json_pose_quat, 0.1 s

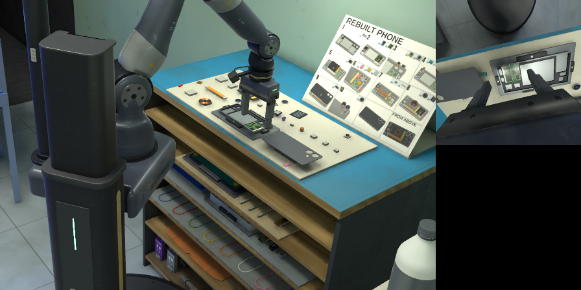R 333 -279 57, 0 0 -100, 51 86 0, 81. Base. Camera -1205 -588 879, 83 23 -51, 29 -95 6
{"arm": {"position": [0.333, -0.279, 0.057], "rotation": [0.001, -0.264, -0.964, 0.000], "gripper": 0.081}, "base": [0.000, 0.000, 0.000]}

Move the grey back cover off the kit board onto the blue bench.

{"arm": {"position": [0.325, -0.290, 0.066], "rotation": [0.001, -0.196, -0.981, 0.000], "gripper": 0.086}}
